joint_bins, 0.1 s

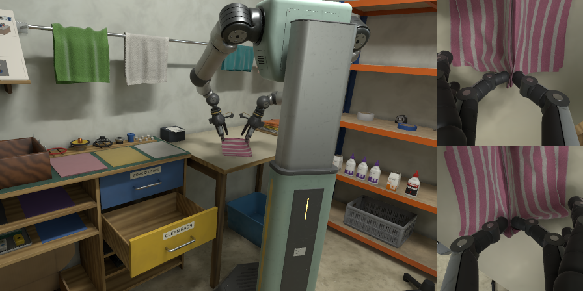R joints 31 9 -33 66 -65 -51 109, 566 -18 837, 13 30 -94, 96 -27 4, 3, tips 0 -12 144, 23 80 144, 0 9 145, -23 81 144. L joints 51 16 -52 43 -73 -23 82, 597 116 836, -4 -31 -95, -97 25 -4, 2, tips 0 11 144, 23 -80 144, 0 -8 145, -23 -80 144. Torso joints 886. Base. Camera -994 540 1286, 93 -23 -29, -23 -97 6

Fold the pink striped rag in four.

128 128 129 131 125 126 131 0 128 128 128 128 128 128 128 128 128 128 127 128 128 129 129 132 126 127 130 0 128 128 128 128 129 128 128 129 128 128 128 128 128 128 128 128
